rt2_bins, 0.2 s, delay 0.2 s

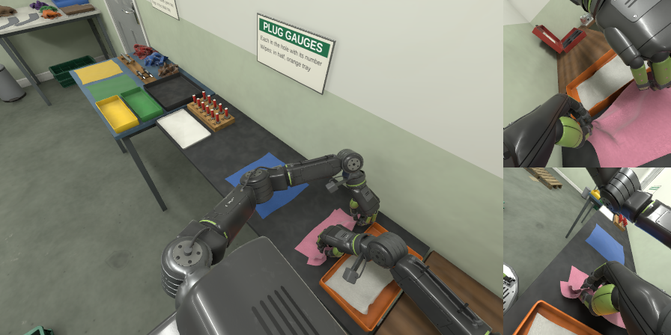R 400 76 60, -1 1 -100, 1 100 1, 0, tips 17 46 121, 21 59 125, 4 56 124, -12 54 121, -28 56 109. L 572 85 59, 1 0 -100, 0 100 0, 0, tips 16 -48 121, 20 -62 125, 4 -61 124, -13 -57 121, -27 -59 109. Base. Camera 44 0 794, 42 51 -75, 76 -64 -1

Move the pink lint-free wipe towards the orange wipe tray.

0 128 130 125 128 128 128 255 128 128 128 128 128 128 128 128 128 128 128 128 128 128 128 128 130 126 128 128 128 255 128 128 128 128 128 128 128 128 128 128 128 128 128 128 128 128 128 128
